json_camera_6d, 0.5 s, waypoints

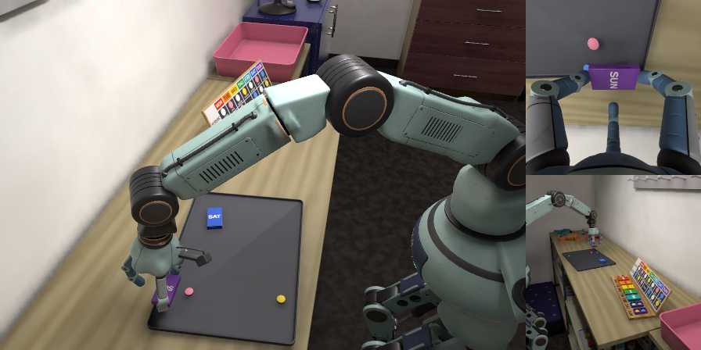R -212 221 778, -15 75 65, -61 44 -65, 66, tips 0 -44 146, 38 24 147, -30 18 145. Base. Camera 741, 0 -77 -64
{"arm": {"position": [-0.212, 0.221, 0.778], "rotation": [0.776, 0.493, -0.394, -0.614, 0.442, -0.654], "gripper": 0.066, "thumb": [0.000, -0.044, 0.146], "index": [0.038, 0.024, 0.147], "middle": [-0.030, 0.018, 0.145]}, "base": [0.000, 0.000, 0.000]}

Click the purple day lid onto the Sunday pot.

{"arm": {"position": [-0.212, 0.221, 0.777], "rotation": [0.776, 0.492, -0.395, -0.614, 0.443, -0.653], "gripper": 0.053, "thumb": [0.000, -0.038, 0.145], "index": [0.033, 0.016, 0.145], "middle": [-0.032, 0.018, 0.145]}, "base": [0.000, -0.004, 0.000]}
